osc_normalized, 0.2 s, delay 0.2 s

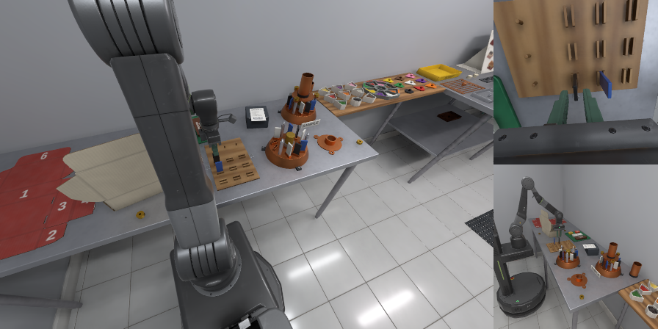R 447 -147 94, 0 0 -100, -99 11 0, 22. Base. Head -26 49. Camera -99 -34 636, 58 -28 -76, -43 -90 0

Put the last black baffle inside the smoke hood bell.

[0.000, 0.001, -0.036, 0.000, 0.000, 0.000, 0.60, 0.000, 0.000, 0.000, 0.000, 0.000]
